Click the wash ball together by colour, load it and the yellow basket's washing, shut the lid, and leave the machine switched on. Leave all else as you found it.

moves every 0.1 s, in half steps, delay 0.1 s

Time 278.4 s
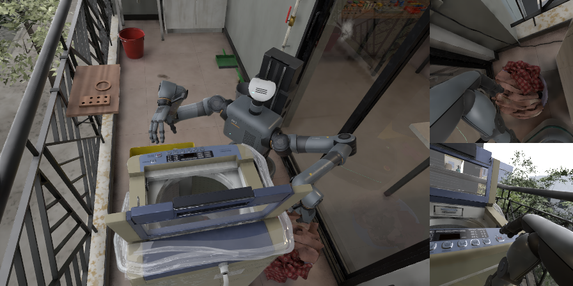C551 R460725438526581448454463419096t517487622i529602625m506607625r482607621e456777522 L613770372479581554437446556090t517508623i528403626m506399625r483399621e666716431

R448568561
R450570561504498499500e535558538
R456572561503498497500
R462576560
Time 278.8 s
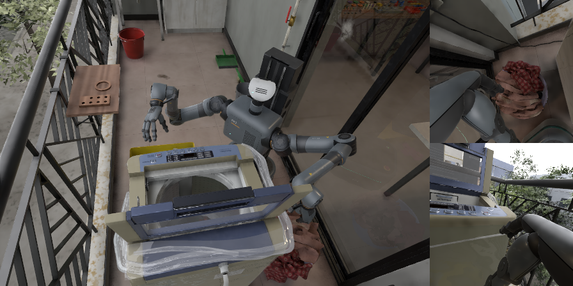C551 R448740452527581449454464419096t517487622i529602625m506607625r482607621e463791532 L613770372479581554437446556090t517508623i528403626m506399625r483399621e666716431

R465578561
R468580560504500499500
R474582559
R480586557
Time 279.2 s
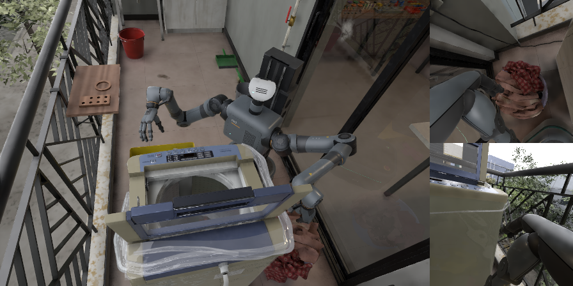C551 R440759467529582450454466418096t517487622i529602625m506607625r482607621e476805543 L613770372479581554437446556090t517508623i528403626m506399625r483399621e666716431

R484588556503502497500
R488588555e560538523
R494588553
R497590551504500499500
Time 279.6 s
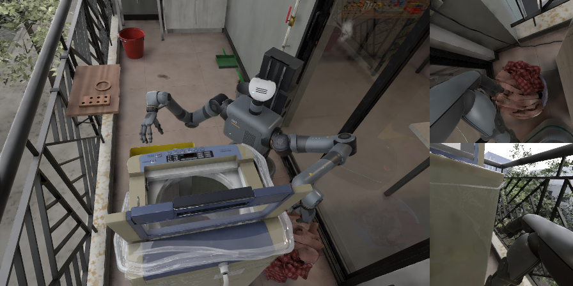C551 R437779480529582450453467418096t517487622i529602625m506607625r482607621e490814549 L613770372479581554437446556090t517508623i528403626m506399625r483399621e666716431

R497592551
R497590552504502499500
R499590552
R499590552502502499500
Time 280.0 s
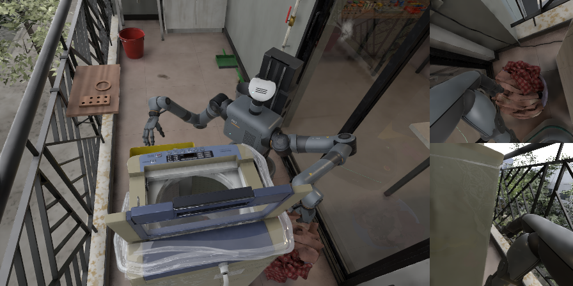C551 R436799491529583452452470418096t517487622i529602625m506607625r482607621e504819554 L613770372479581554437446556090t517508623i528403626m506399625r483399621e666716431

R499592550502502499500
R499592550504502499500e543508507
R499592552506502498500e541506506
R504590553506504500500
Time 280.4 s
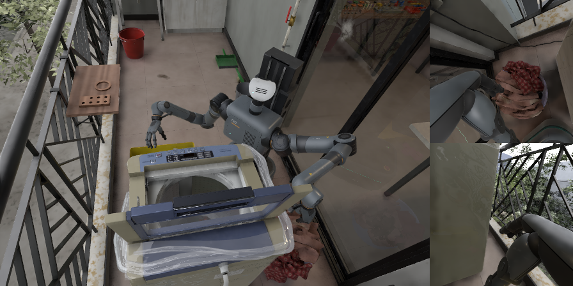C551 R436817501529583452450471418096t517487622i529602625m506607625r482607621e513820556 L613770372479581554437446556090t517508623i528403626m506399625r483399621e666716431

R506588554506508500500
R511588555506510500500
R513588555508512500500e548492526
R517588556511516501500e551482542
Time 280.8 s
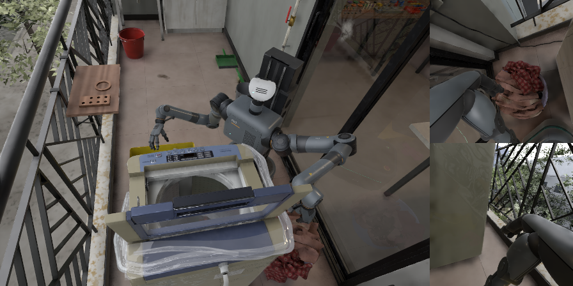C551 R438836513527585455446474420096t517487622i529602625m506607625r482607621e522821558 L613770372479581554437446556090t517508623i528403626m506399625r483399621e666716431

R519584555513518501500e554478546
R523584556513520501500e554474546
R526584557515524502500e556472539
R530580556517526502500e556466539
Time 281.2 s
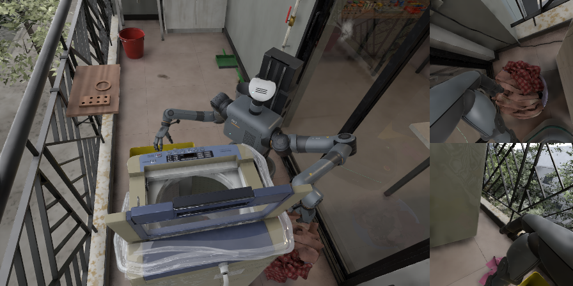C551 R442858528520589460434482427096t517487622i529602625m506607625r482607621e537814570 L613770372479581554437446556090t517508623i528403626m506399625r483399621e666716431

R531578556517528502500e555464535
R534578557518530504500e554464531
R535576555519532503500e547464529
R535572553519532503500e543468520
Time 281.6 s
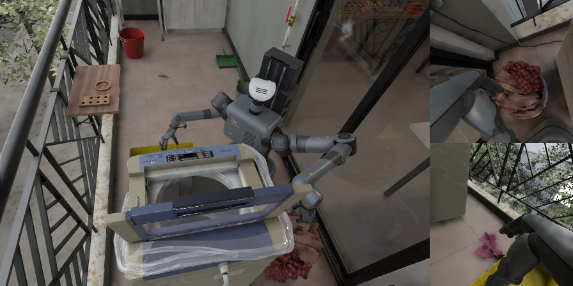C551 R448874539512594467422488439096t517487622i529602625m506607625r482607621e545809575 L613770372479581554437446556090t517508623i528403626m506399625r483399621e666716431

R535570553519530503500e535474514
R537572552519530501500e527478509
R535574555519532503500e527494493
R530568550518530504500
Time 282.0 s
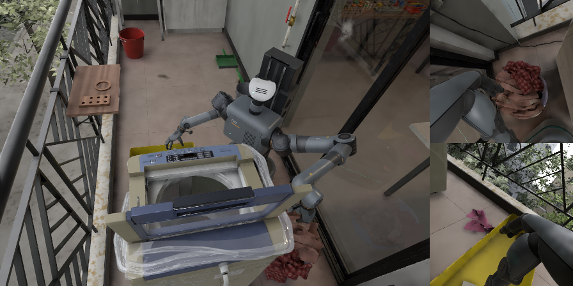C551 R457892553503598481408496461096t517487622i529602625m506607625r482607621e554802578 L613770372479581554437446556090t517508623i528403626m506399625r483399621e666716431

R525554539513524503500
R517538526511516501500
R509518512
hold
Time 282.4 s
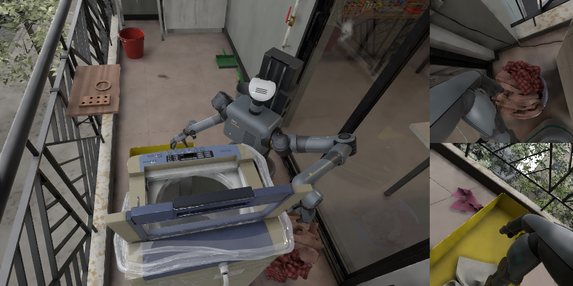C551 R462902561499599490403497475096t517487622i529602625m506607625r482607621e559806571 L613770372479581554437446556090t517508623i528403626m506399625r483399621e666716431

hold
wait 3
R500502500
hold
hold
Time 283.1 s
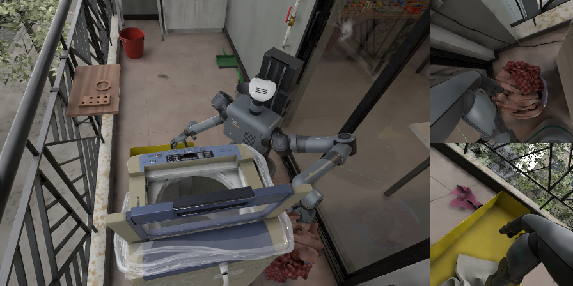C551 R462903561499600490403497475096t517487622i529602625m506607625r482607621e559806570 L613770372479581554437446556090t517508623i528403626m506399625r483399621e666716431

hold
R504526501504504501500
R509556502510506499500
R511582503512506499500
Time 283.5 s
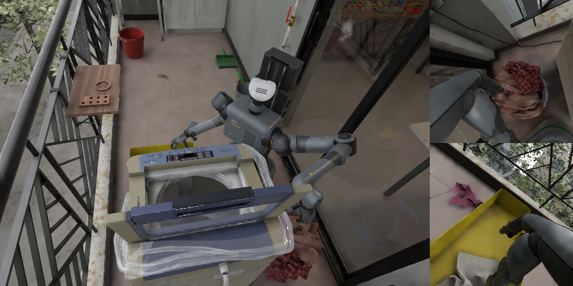C551 R463909561499600494403498477096t517487622i529602625m506607625r482607621e558810566 L613770372479581554437446556090t517508623i528403626m506399625r483399621e666716431

R511594503512506499500
R508596500508504500500
R503584497
R500564500
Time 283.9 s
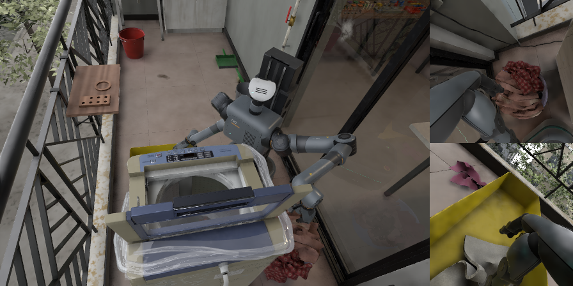C551 R465929562500600499402500480096t517487622i529602625m506607625r482607621e548816561 L613770372479581554437446556090t517508623i528403626m506399625r483399621e666716431

R501546502502502499500
R500538500
R498532501
R501518502
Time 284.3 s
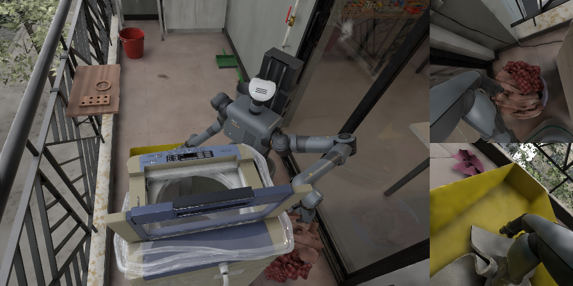C551 R465938562500600500402500480096t517487622i529602625m506607625r482607621e540819560 L613770372479581554437446556090t517508623i528403626m506399625r483399621e666716431

R501506502
hold
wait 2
Rt501506502m500494501r500497500
Ri500501499m500491501r501491502
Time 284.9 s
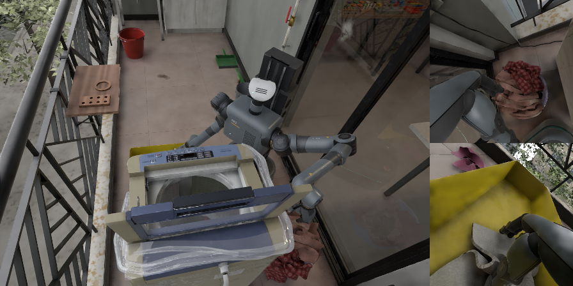C551 R465938562500600500402500480096t517487622i529602625m506606625r482606621e539819561 L613770372479581554437446556090t517508623i528403626m506399625r483399621e666716431

Rt502517504i499492502m500491501
Rt502520504i499492502m500491501r501491502
Rt503522503i499491502m500491500r501491501
Rt503521501i499491501m500491500r501491501
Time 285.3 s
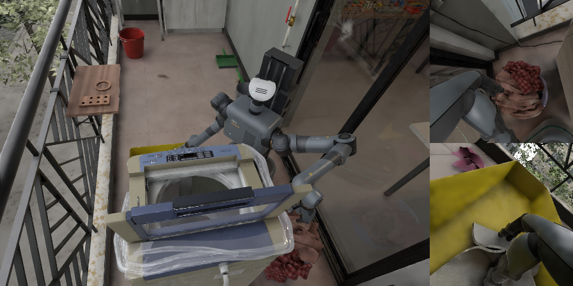C551 R465938562500600500402500480069t520507627i528591628m506594626r483595623e539819561 L613770372479581554437446556090t517508623i528403626m506399625r483399621e666716431

Rt503521500i499491501m500491500r501491501
Rt502520499i499491501m500491500r501491500
Rt502519498i499491500m500491499r501491500
Rt502515497i499491500m500491499r501491500
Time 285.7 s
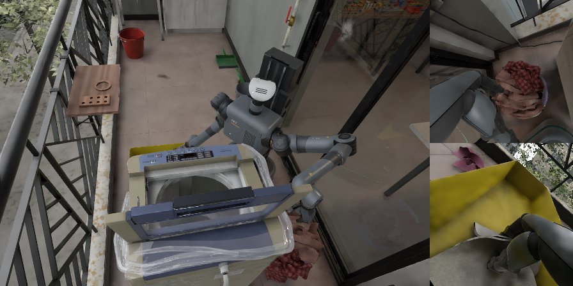C551 R465938562500600500402500480033t523531626i526578629m506583626r484584624e539819561 L613770372479581554437446556090t517508623i528403626m506399625r483399621e666716431

Rt502510498i499491500m500492499r501491499
Rt501507498i499491499m500492498r501491499
Rt501506498i499491499m500492498r501491499
Ri499493499m500492498r501492498
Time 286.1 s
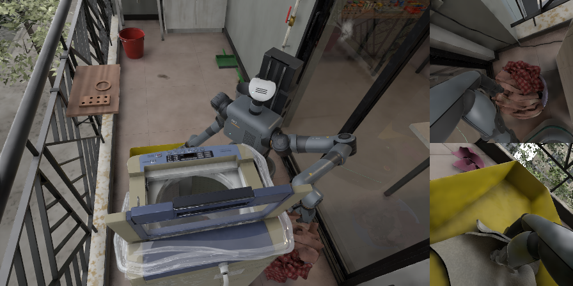C551 R465938562500600500402500480012t524541624i525567628m506573623r485573623e539819561 L613770372479581554437446556090t517508623i528403626m506399625r483399621e666716431

Rt501505498i499492499m500492498r501492498
Rt501506497i499494499m500492497r501492498
Ri500496499m500492497r501492498
R495492497t501508497i500498500m500493498r501492497
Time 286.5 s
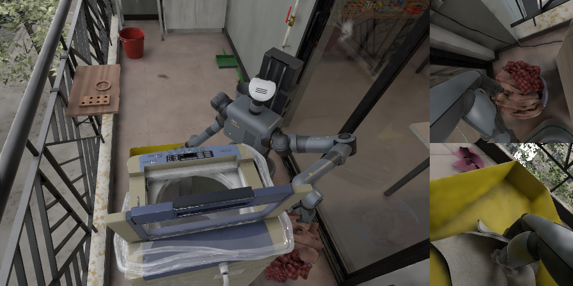C551 R465938562500600500402500480007t524541623i525565628m506566621r486564621e539819561 L613770372479581554437446556090t517508623i528403626m506399625r483399621e666716431

R480472495t501508497i500496499m500494498r501492497
R467452492i500495499m500494498r501492497
R459438492i500496499m500494498r501493497
R455432493i500495499m500494498r501494497
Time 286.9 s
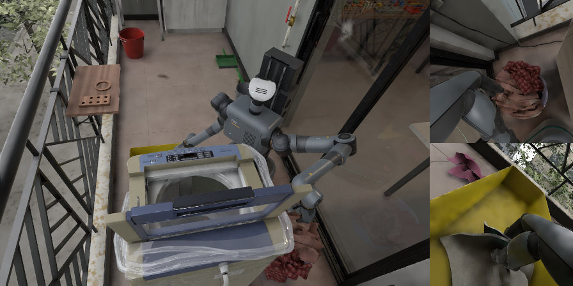C551 R458929560500600500402500480005t525542623i525565628m506562621r487554617e544819558 L613770372479581554437447556090t517508623i528403626m506399625r483399621e666716431

R452430492i499494499m500494498r500494498
R454428490m500493498r500495498
R456428489m500493497r500496499
R456428491500498500500i500495499e497490526
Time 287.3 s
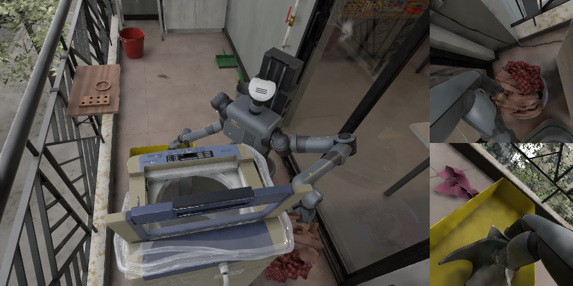C551 R450915559500600500402500481004t525541623i525564628m506560621r487548615e546819557 L613770372479581554437447556090t517508623i528403626m506399625r483399621e666716431

R458426490499498498500i500496499m500493497e489480553
R461420488499496496500e483470567
R462414483500496494500i500495499e479468568
R464408483500496494500i499494499m500493497e476472556
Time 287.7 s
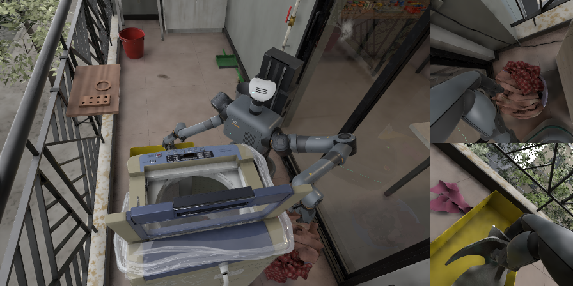C551 R439896556503600501402503478004t525541623i525564628m506559621r487547614e543813570 L613770372479581554437447556090t517508623i528403626m506399625r483399621e666716431

R465406485500494494500e474478542
R467406486500494492500i500495499
R467404484500494492500i500496499m500493497
R467406484502494491500
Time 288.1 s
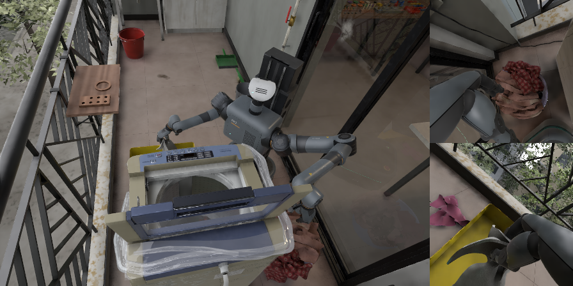C551 R432875552508600501404508474004t526540623i525564628m506558620r487546614e537808578 L613770372479581554437446556090t517508623i528403626m506399625r483399621e666716431

R465406485502494491500
R465406485500494492500i500495499
R465404485500494492500m500493497
R469414485502496493500
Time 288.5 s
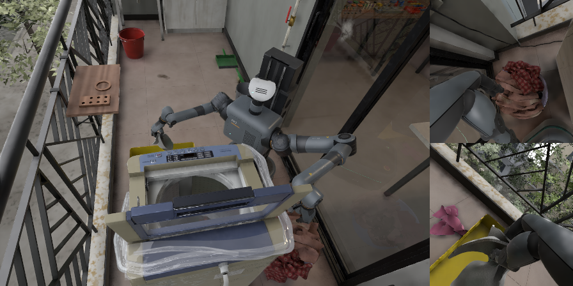C551 R426857549514599502405514470004t526540623i525564628m506558620r487546614e528805583 L613770372479581554437446556090t517508623i528403626m506399625r483399621e666716431

R476430488501496496500
R483452492501498496500
Rm500493496
R498496501
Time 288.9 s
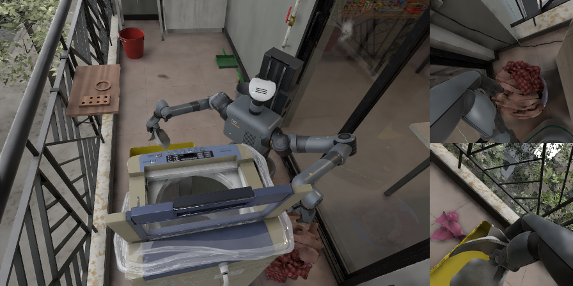C551 R421843547517598504407518469003t526540623i525563628m506557620r487546614e518801585 L613770372479581554437446556090t517508623i528403626m506399625r483399621e666716431

R500500500
hold
hold
hold
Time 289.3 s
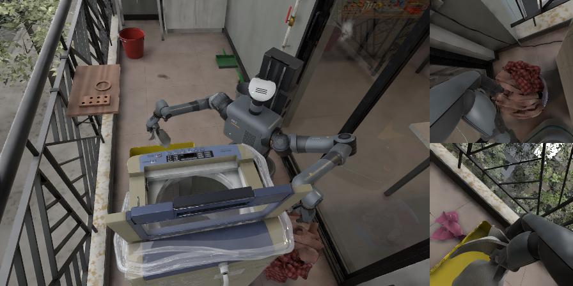C551 R421843547517598504407518469003t526540623i525563628m506557620r487546614e518801585 L613770372479581554437446556090t517508623i528403626m506399625r483399621e666716431

hold
hold
hold
hold
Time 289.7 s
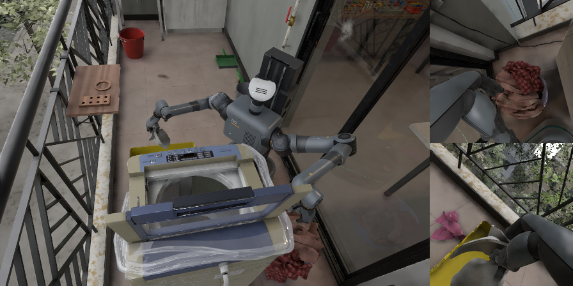C551 R421843547517598504407518469003t526540623i525563628m506557620r487546614e518801585 L613770372479581554437446556090t517508623i528403626m506399625r483399621e666716431

hold
hold
hold
hold
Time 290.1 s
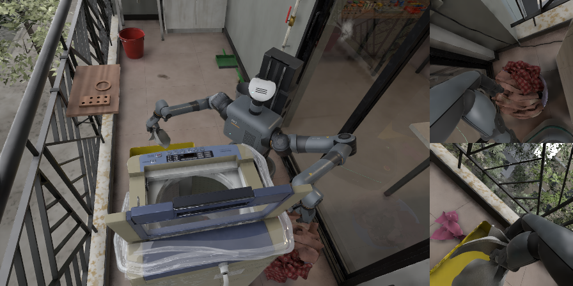C551 R421843547517598504407518469003t526540623i525563628m506557620r487546614e518801585 L613770372479581554437446556090t517508623i528403626m506399625r483399621e666716431

hold
hold
R501480479494496502500
R501460456488492503500
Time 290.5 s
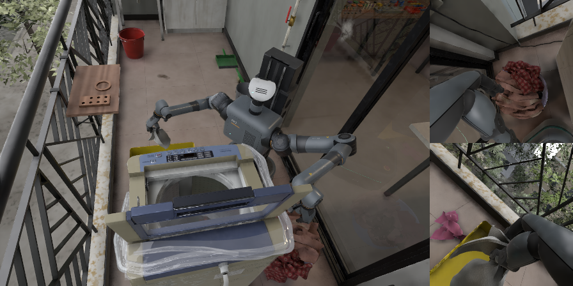C551 R421842545517599502407517467003t526540623i525563628m506557620r487546614e518801585 L613770372479581554437447556090t517508623i528403626m506399625r483399621e666716431

R502442437486488504500
R504432429482486503500
R503428425480486503500
R502428423480486503500
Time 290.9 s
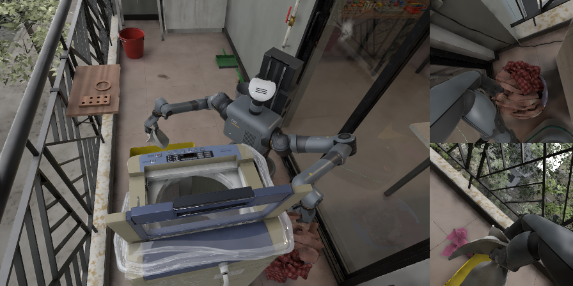C551 R422828530514599491410509457003t527540623i525563628m506557620r487546614e513802584 L613770372479581554437447556090t517508623i528403626m506399625r483399621e666716431

R502428423480486503500
R502428423480486503500
R502430423480486503500
R503430425480486503500m500493497
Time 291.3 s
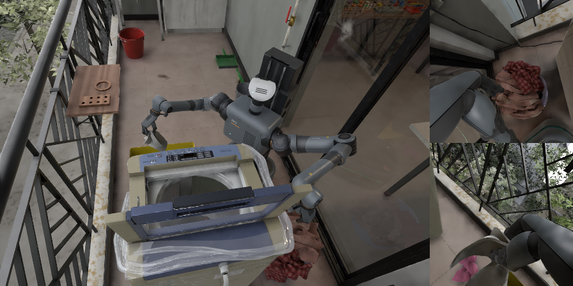C551 R422812512514597479415500447003t527540623i525563628m506556619r487546614e505803580 L613770372479581554437447556090t517508623i528403626m506399625r483399621e666716431

R502428423480486503500
R502430423481486505500
R503430425481486505500
R505428426482486503500m500493496
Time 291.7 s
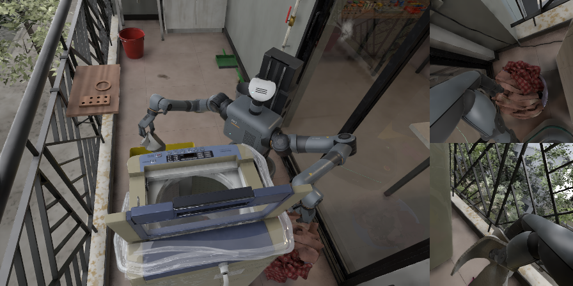C551 R422796495513593466422489438002t528540623i525563628m506555619r487546614e494803574 L613770372479581554437447556090t517508623i528403626m506399625r483399621e666716431

R508424428482486503500
R510422429483488505500
R514420434485490504500
R516418438485490504500
